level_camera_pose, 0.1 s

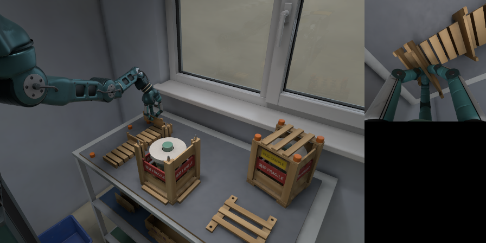R -174 654 1093, 0 100 0, -99 0 16, 2, tips 0 -7 150, 12 7 152, -6 4 149. Base. Camera 775, -2 53 85, 100 4 0
R456663523500600500401500516002t500500500i500500500m500500500 B500500500

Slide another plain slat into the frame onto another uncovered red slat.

R456658523500600500401500516000t500509494i480489487m513492491
